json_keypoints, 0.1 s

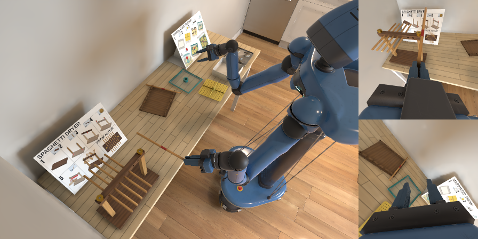R 611 -269 318, 82 -8 -57, 40 -63 66, 44. L 512 465 337, 87 -1 -49, -15 -96 -25, 9. Base. Camera 468 904 1234, 12 -58 -81, -97 -25 4
{"right": {"points": [513.0, -259.6, 387.2, 597.9, -249.0, 297.2, 623.6, -289.4, 339.4]}, "left": {"points": [407.0, 465.9, 395.7, 509.6, 451.6, 333.5, 513.8, 479.0, 340.6]}, "base": [0.0, 0.0, 0.000]}

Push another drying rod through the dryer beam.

{"left": {"points": [394.4, 509.9, 384.1, 495.3, 505.8, 318.5, 498.6, 524.2, 325.5]}, "base": [0.0, -0.1, 0.000]}
